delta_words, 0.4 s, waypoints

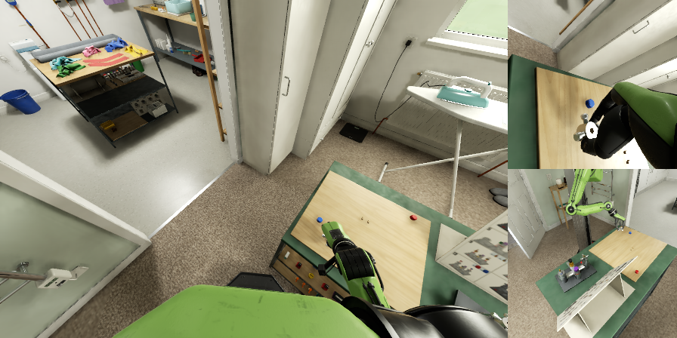R 290 673 178, 34 94 5, -14 0 99, 12, tips 15 28 124, 16 65 126, 7 44 65, -10 42 58. Base. Camera 734, 0 80 61, 100 0 0

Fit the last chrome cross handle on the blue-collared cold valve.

R right 64 up 41 away 25 cw 17 close 12t501512497i501489497m500501498r500501499 B500500500
